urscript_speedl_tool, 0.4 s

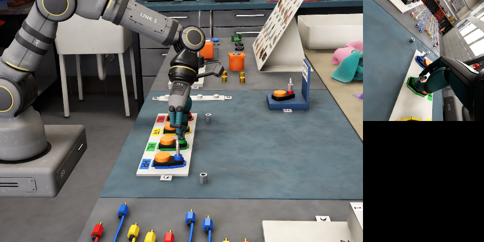R -17 424 1013, 0 100 0, -36 0 -93, 8, tips 13 25 105, 15 53 106, 6 38 53. Base. Camera 469, -1 37 93, 100 4 0

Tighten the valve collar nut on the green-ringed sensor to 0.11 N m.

speedl(in_tool([0.002, 0.001, -0.001, 0.00, -0.01, -1.90]), a=5)
rq_move(213)
set_thumb([0.000, -0.003, 0.000])
set_index([-0.004, 0.004, 0.000])
set_middle([0.000, -0.002, 0.019])
set_base([0.000, 0.000, 0.000])
